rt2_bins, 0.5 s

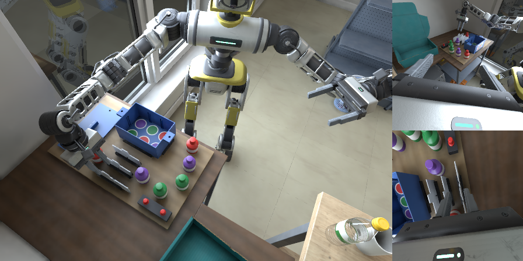R 597 -344 139, 12 32 -94, 92 -38 -1, 30. L 386 300 320, 32 -89 -32, -95 -28 -17, 110. Base. Camera 853 -41 837, -53 -3 -85, -13 99 5

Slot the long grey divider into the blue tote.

0 131 126 119 128 129 128 185 128 128 128 128 128 128 0 128 128 128
